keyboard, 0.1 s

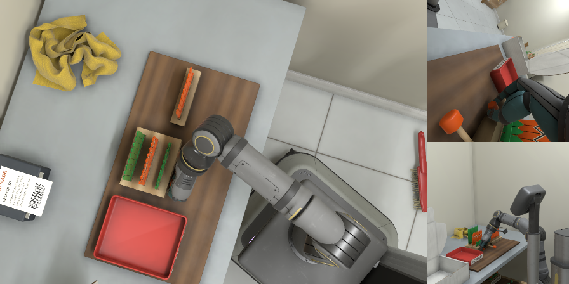R -86 1230 22, -35 93 10, -28 0 -96, 6, tips 12 27 104, 13 53 106, 6 38 54. Camera 1268, 0 100 9, 100 0 0

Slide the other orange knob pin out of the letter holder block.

> d1 x6
